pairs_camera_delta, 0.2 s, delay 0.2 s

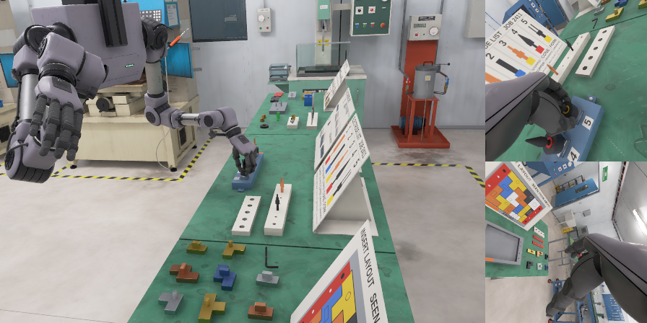R -336 -19 690, -23 96 -15, 68 5 -73, 96, tips 15 -12 123, 26 105 124, 5 106 125, -16 106 122, -40 102 103. L 5 33 1513, 6 92 38, -70 -23 67, 26, tips 15 -28 124, 23 -70 125, 5 -68 125, -11 -40 64, -27 -38 58. Base. Camera 666, -6 -92 -38

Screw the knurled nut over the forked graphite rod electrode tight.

R: position x=+0 y=+0 z=+0 rotation rx=+0.0 ry=+0.0 rz=+0.0 | L: position x=+0 y=+0 z=+1 rotation rx=+3.0 ry=+46.8 rz=+19.8 grip=-16 thumb thumb_x=+1 thumb_y=-15 thumb_z=-5 index index_x=-1 index_y=+9 index_z=-2 middle middle_x=+0 middle_y=+8 middle_z=-3 ring ring_x=+0 ring_y=+0 ring_z=-4 little little_x=+0 little_y=+0 little_z=-3 | base forward=+0 left=+0 turn_left=+0.0
